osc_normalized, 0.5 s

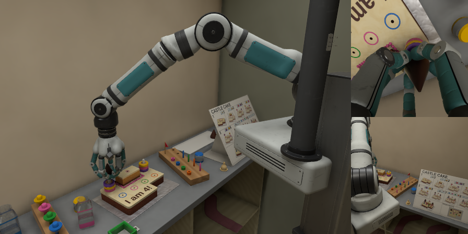R 377 573 970, 0 0 -100, 88 48 0, 37, tips 0 -8 146, 14 -4 144, 22 30 146, -21 27 146, -13 -5 145. Camera -439 674 1441, 87 -37 -31, -40 -92 -1

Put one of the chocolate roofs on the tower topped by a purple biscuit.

[0.006, 0.001, -0.125, 0.000, 0.000, 0.000, 0.72, 0.000, 0.000, 0.000, 0.000, 0.000, 0.000, 0.000, 0.000, 0.000, 0.000, 0.000, 0.000, 0.000, 0.000, 0.000]
